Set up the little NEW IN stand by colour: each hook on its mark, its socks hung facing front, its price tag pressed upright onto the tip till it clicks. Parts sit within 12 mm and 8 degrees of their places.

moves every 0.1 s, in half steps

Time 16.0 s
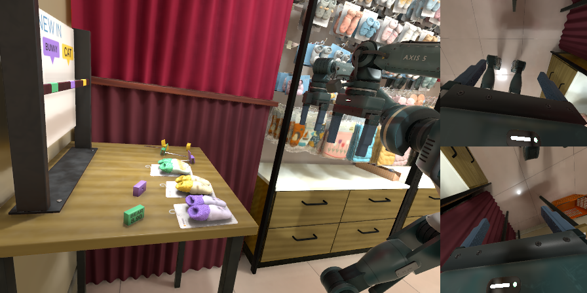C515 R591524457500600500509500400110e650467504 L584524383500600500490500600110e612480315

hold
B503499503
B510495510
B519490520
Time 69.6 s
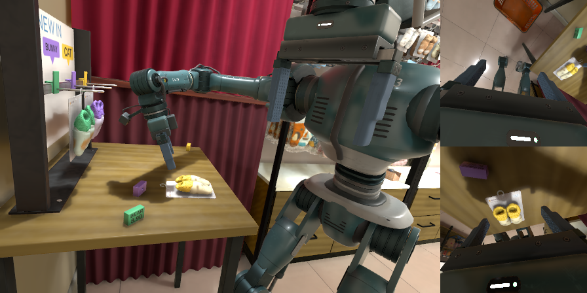C515 R477553397540591509476501597110e483495462 L532506316500600500438500578110e596465280

R550518484512504448500
R539514487509504459500
R527510491506502469500
R515506494504500481500
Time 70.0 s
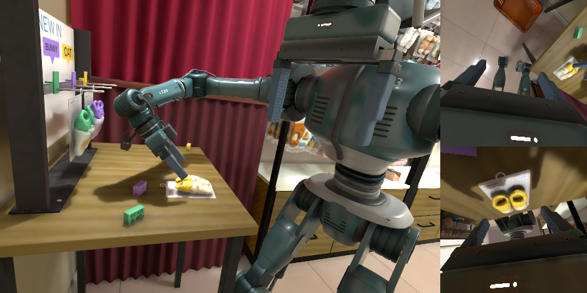C515 R486557394567573515478500598110e481500453 L532506316500600500438500578110e596465280

R508504497501500492500
hold
hold
R500500500500500500500
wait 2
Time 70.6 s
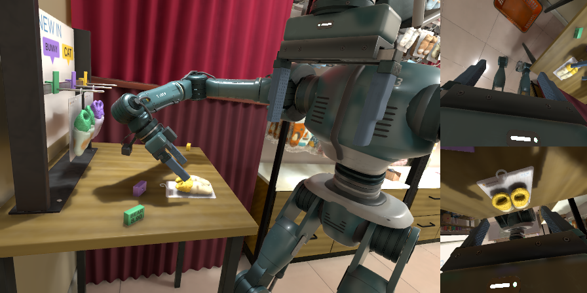C515 R487557394570570515478500598110e481501452 L532506316500600500438500578110e596465280

R519524506
R535550510502500502500
R535554508
R525544505500500500460
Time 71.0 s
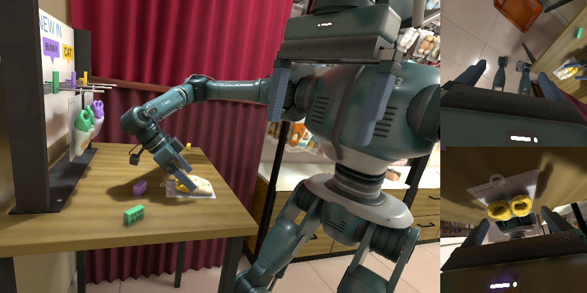C515 R493565395570570516478499598110e481504453 L532506316500600500438500578110e596465280

R514526502500500500460
R504510502500500500460
hold
hold
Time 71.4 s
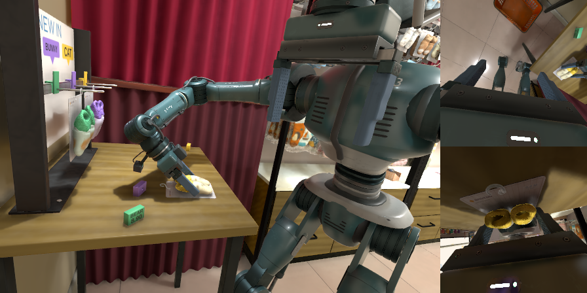C515 R495569396570570516478499598082e482506454 L532506316500600500438500578110e596465280

hold
hold
hold
hold
R498474498
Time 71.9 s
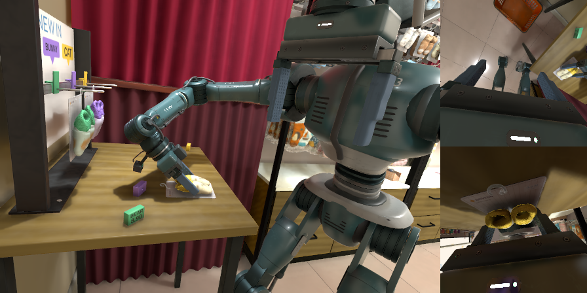C515 R494568396570570516478499598079e482506454 L532506316500600500438500578110e596465280

R492448499498500502500
R481434508497498510500
R466434522496498521500
R448450540492498535500
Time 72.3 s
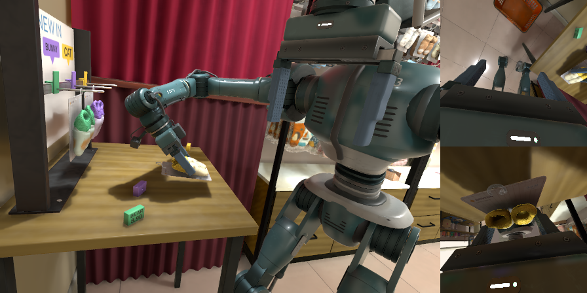C515 R489555399561578514477500597078e482500459 L532506316500600500438500578110e596465280

R434466554488496548500
R429476561486496554500
R427478563486496554500
R427478561486496554500
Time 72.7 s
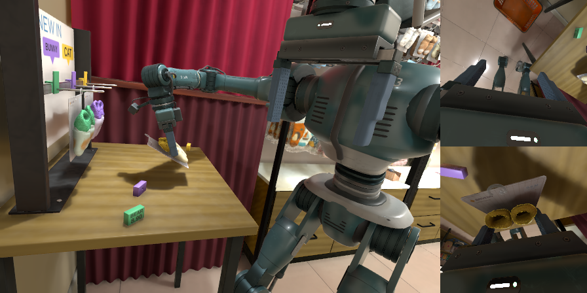C515 R472549412524597505475501597078e490495475 L532506316500600500438500578110e596465280

R427476561487496556500
R425474563487496556500
R425472561486498554500
R425472561485498556500
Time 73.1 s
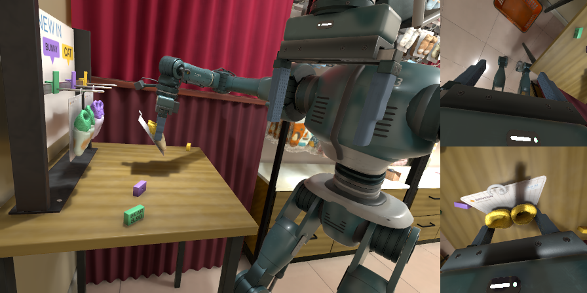C515 R455543425482598493472501596078e503494491 L532506316500600500438500578110e596465280

R427470561485496556500e576510560
R427468561484496554500e575516552 Le500504500
R422466558482498552500e569516540
R419468548484498548500
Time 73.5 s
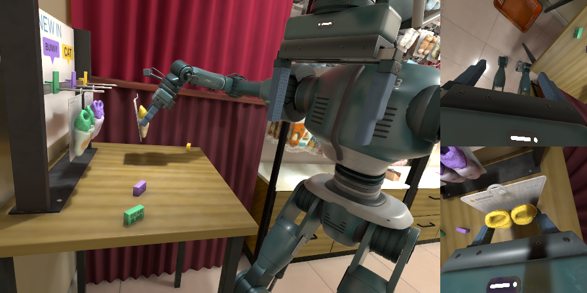C515 R438536437445581480469503595078e519497502 L532506316500600500438500578110e596465280

R422472535489498540500
R437482514493500523500
R453490495
R473496491
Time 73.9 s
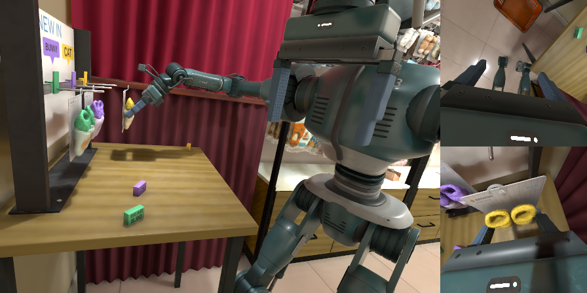C515 R426532439434571476468503595078e519497503 L532507316500600500438500578110e596465280

R487498493
hold
hold
hold
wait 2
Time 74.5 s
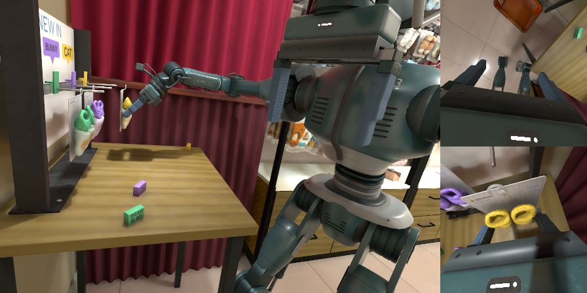C515 R425532439434571476468503595078e518497502 L532506316500600500438500578110e596465280

R490500497
R479500494502500500500
R471500491
R469500490
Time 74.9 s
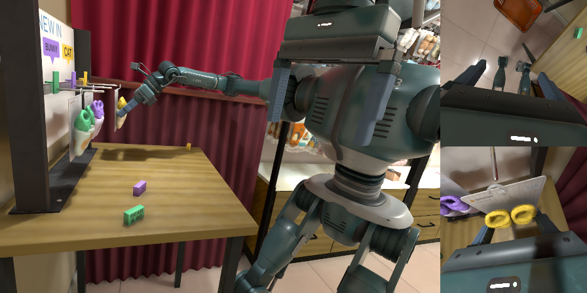C515 R420532437435572477468502595078e514496500 L532506316500600500438500578110e596465280

R464500488
R460500489
R456502487
R456504485
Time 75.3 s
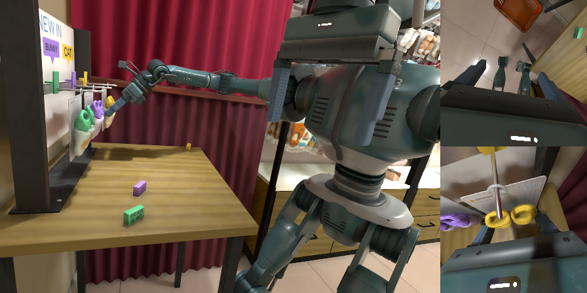C515 R411532434435572476468502595078e507495495 L532506316500600500438500578110e596465280

R469506490
R483506496
hold
R500502500
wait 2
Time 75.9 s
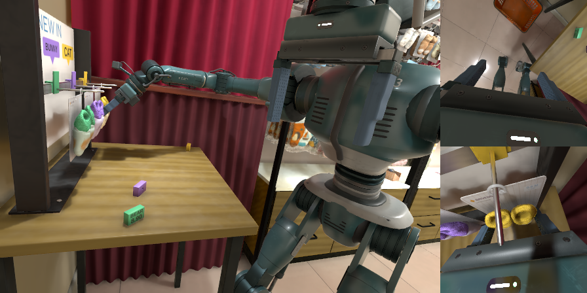C515 R408533433434572476468502595078e504495492 L532506316500600500438500578110e596465280

R500502500500500500526
hold
hold
hold
